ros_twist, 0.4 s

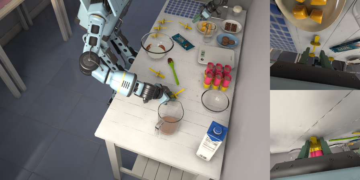R 521 -423 17, 50 55 -67, -74 68 0, 35. L 500 213 84, -60 0 -80, -1 -100 1, 35. Base. Camera 614 -1196 1057, -23 56 -79, 93 36 -1

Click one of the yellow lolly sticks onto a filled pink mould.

right_twist: {linear: {x: 0.001, y: 0.001, z: -0.002}, angular: {x: 0.00, y: 0.00, z: 0.00}}
right_gripper: {position: 0.000}
left_twist: {linear: {x: 0.000, y: 0.000, z: 0.000}, angular: {x: 0.00, y: 0.00, z: 0.00}}
left_gripper: {position: 0.035}
cmd_vel: {linear: {x: 0.000, y: 0.000}, angular: {z: 0.000}}
